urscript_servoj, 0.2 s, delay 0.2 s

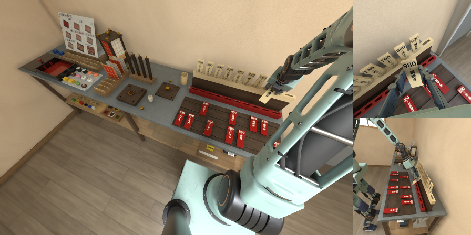R joints 1 23 -12 110 -17 12 29, 624 -150 248, 53 -24 -81, -40 -92 1, 41. Torso joints 397. Base. Camera -16 161 718, 49 20 -85, 38 -92 0
servoj([0.0109, 0.4095, -0.2077, 1.9207, -0.2972, 0.2176, 0.5047])
rq_move(180)
set_torso([0.397])
set_base([0.000, 0.000, 0.0000])

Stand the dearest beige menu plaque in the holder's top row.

servoj([0.2629, 0.4426, -0.1395, 1.9390, -0.3798, -0.0997, 0.4192])
rq_move(197)
